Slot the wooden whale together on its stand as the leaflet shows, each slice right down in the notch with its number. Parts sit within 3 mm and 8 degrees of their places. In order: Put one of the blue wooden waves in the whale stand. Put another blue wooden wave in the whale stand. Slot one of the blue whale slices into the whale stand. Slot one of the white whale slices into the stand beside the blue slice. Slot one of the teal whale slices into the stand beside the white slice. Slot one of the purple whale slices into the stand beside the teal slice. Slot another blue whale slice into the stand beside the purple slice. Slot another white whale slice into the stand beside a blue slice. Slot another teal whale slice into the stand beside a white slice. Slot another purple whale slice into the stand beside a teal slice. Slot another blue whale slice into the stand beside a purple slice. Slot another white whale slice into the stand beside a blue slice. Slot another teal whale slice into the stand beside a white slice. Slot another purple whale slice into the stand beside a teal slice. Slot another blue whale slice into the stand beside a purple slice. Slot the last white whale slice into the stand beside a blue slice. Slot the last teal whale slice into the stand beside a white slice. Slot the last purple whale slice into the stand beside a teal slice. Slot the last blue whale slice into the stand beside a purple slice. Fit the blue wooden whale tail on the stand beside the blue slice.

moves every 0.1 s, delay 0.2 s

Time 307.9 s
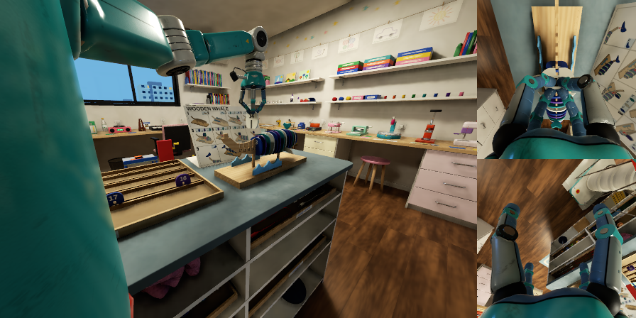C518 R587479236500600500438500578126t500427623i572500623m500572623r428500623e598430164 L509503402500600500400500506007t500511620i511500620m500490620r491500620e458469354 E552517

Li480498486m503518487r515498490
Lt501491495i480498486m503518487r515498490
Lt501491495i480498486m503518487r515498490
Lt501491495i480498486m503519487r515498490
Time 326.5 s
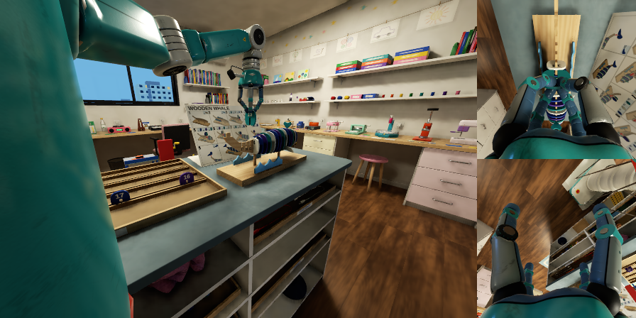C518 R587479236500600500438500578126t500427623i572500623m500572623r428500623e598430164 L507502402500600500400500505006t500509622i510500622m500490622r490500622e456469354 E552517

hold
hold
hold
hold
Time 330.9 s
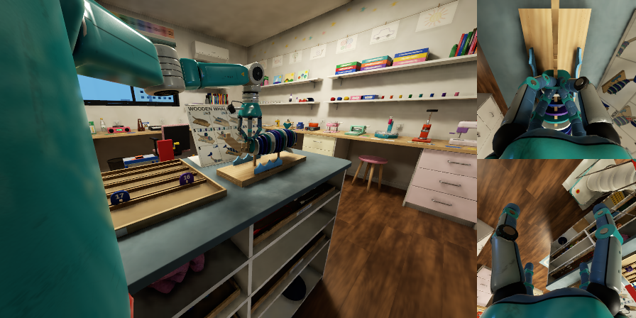C518 R587479236500600500438500578126t500427623i572500623m500572623r428500623e599430164 L507527402499600502400499505005t500509622i510500622m500490622r490500622e452480355 E552517

Lt500495498i494501497m500506497r506501497
Lt500501500i501500500m500499500r499500500
Lt500502500i502500500m500498500r498500500
Lt500503499i503500499m500496500r497500499
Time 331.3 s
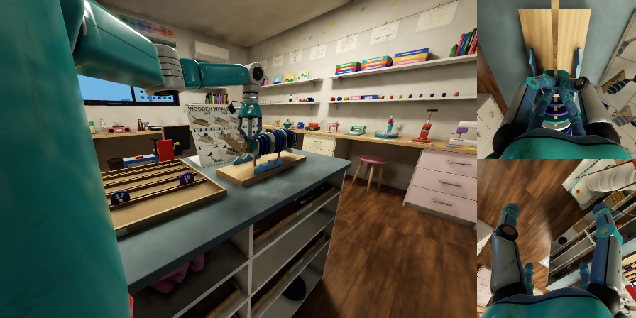C518 R587479236500600500438500578126t500427623i572500623m500572623r428500623e599430164 L506527402499600502400499505007t500511623i511500623m500490622r489500623e452480355 E552517

Lt500504499i504500499m500495500r496500499
Lt500507500i507500500m500491501r493500500
Li508500501m500490502
Li504500501r496500501
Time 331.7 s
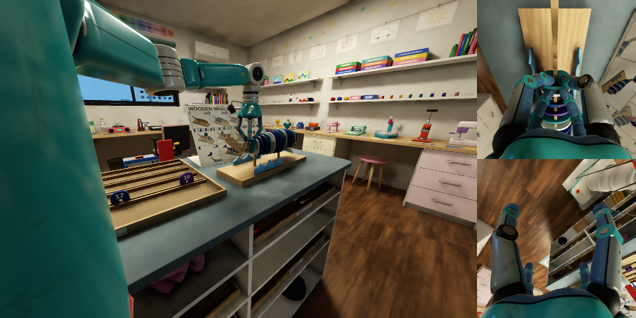C518 R587479236500600500438500578126t500427623i572500623m500572623r428500623e598430164 L507527402499600502400499505015t500516622i515500622m500487621r485500622e452480355 E552517

Li501500501m500494502
L500498500m500494502r497500501
Lr497500501
Lm500494503r496500502
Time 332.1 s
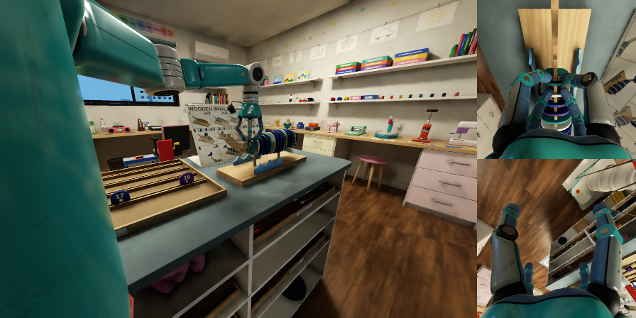C518 R587479236500600500438500578126t500427623i572500623m500572623r428500623e599430164 L506527402499600502400499505023t500519623i520500623m500482622r483500622e452480355 E552517

hold
L500496500m500494503
L500488500
L499478499501501499500r497500501
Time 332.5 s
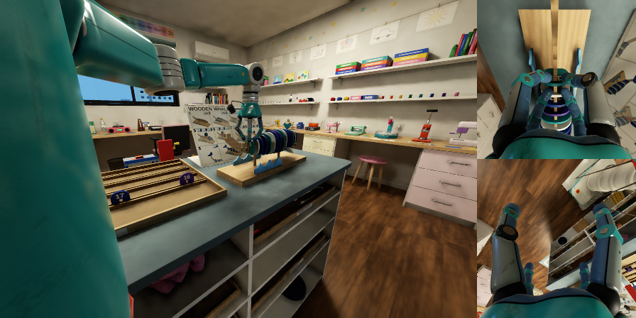C518 R587479236500600500438500578126t500427623i572500623m500572623r428500623e599430164 L506527402499600502400499505025t500519623i519500623m500481623r481500623e452480355 E552517

L491470494501509499500m500499500r499500500
L480469487500519500500m500503499r501500499
L468478481500527501500r502500499
L460488476499531501500m500503499
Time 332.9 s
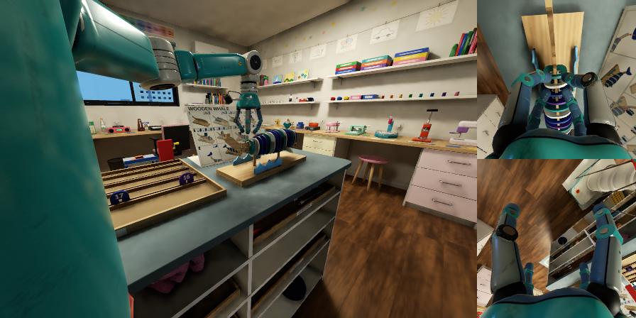C518 R587479236500600500438500578126t500427623i572500623m500572623r428500623e598430164 L503517399500600502402499519028t500519623i519500623m500478624r479500624e446475355 E552517

L457495473499533500500
L457498472499533500500
L457503472500534501500
L458508474500533501500
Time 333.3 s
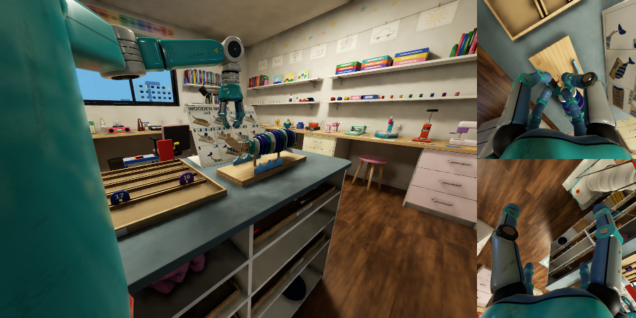C518 R587479236500600500438500578126t500427623i572500623m500572623r428500623e599430164 L485514388500600502422499562026t500519623i519500623m500480624r480500623e424470351 E552517

L460516475499533500500
L463524477499533500500
L466529479499533500500
L468531480499533500500
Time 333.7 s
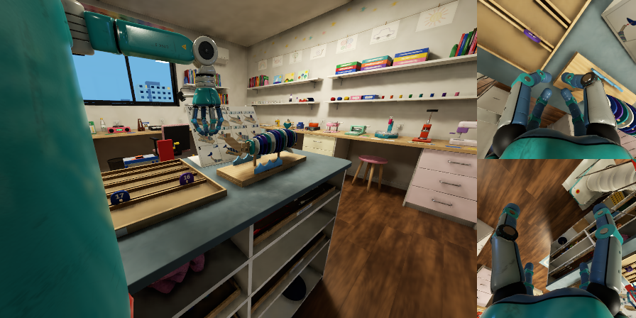C518 R587479236500600500438500578126t500427623i572500623m500572623r428500623e599430164 L468521378500600502461498592026t500519623i519500623m500480624r480500623e407459340 E552517

L471529482500530500500
L476526485500525500500
L484522490500516500500
L491518495500507500500
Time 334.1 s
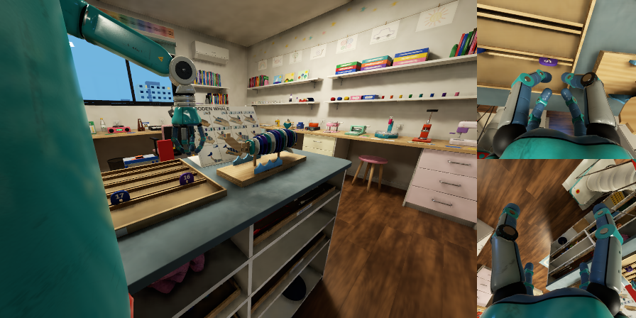C518 R587479236500600500438500578126t500427623i572500623m500572623r428500623e599430164 L456534370501600501504499600026t500519623i519500623m500480624r480500623e402450333 E552517

L496510498
hold
hold
hold
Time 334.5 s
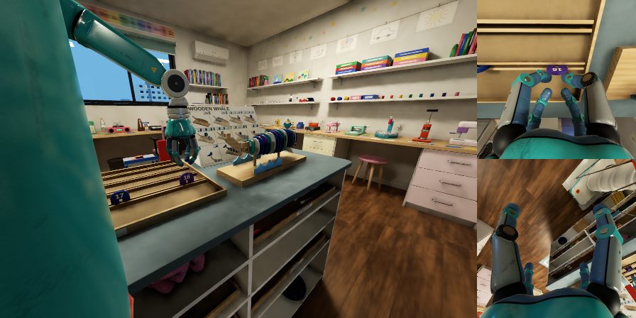C518 R587479236500600500438500578126t500427623i572500623m500572623r428500623e599430164 L454539369501600501510499599026t500519623i519500623m500480624r480500623e401450333 E552517

hold
hold
L501499500
hold
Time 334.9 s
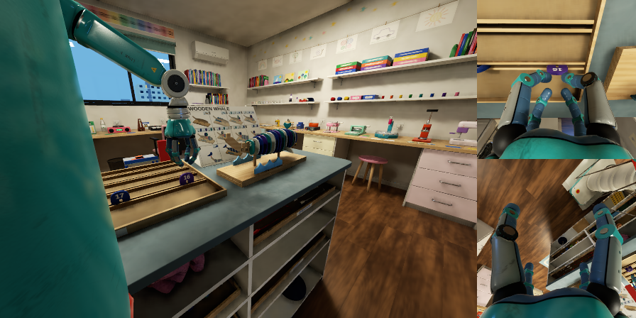C518 R587479236500600500438500578126t500427623i572500623m500572623r428500623e599430164 L454539369500600501510499599026t500519623i519500623m500480624r480500623e401450333 E552517

hold
hold
L499498500
hold
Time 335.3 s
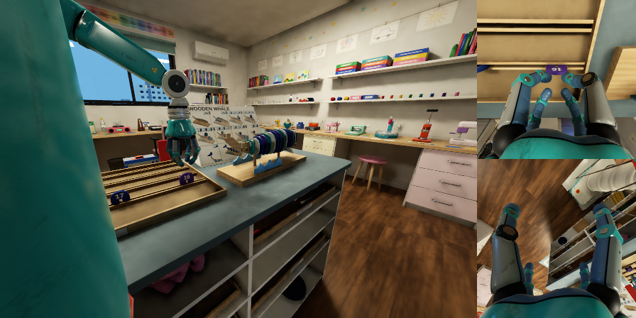C518 R587479236500600500438500578126t500427623i572500623m500572623r428500623e599430164 L454539369500600501510499599026t500519623i519500623m500480624r480500623e402450333 E552517

hold
L500499500
hold
hold
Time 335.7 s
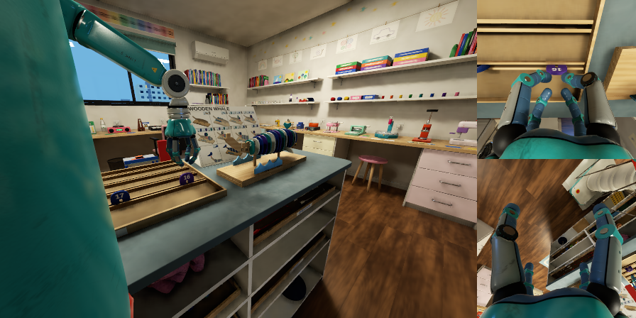C518 R587479236500600500438500578126t500427623i572500623m500572623r428500623e599430164 L454539369500600501510499599026t500519623i519500623m500480624r480500623e402450333 E552517

L500506500
L500514500
L500519500499500500500
L500519500t500497500i497500500m500503500r503500500
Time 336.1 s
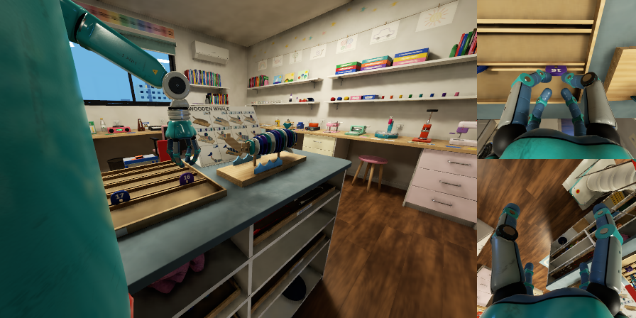C518 R587479236500600500438500578126t500427623i572500623m500572623r428500623e599430164 L454542369501600501510499599026t500519623i519500623m500480624r480500623e402452334 E552517

L500516499t500496498i493500497m500508497r507500497
L499511499t500498500i498500500m500502500r502500500
Lt500496498i493500497m500507497r507500497
L500500500t500500501i502500501m500498501r499500501
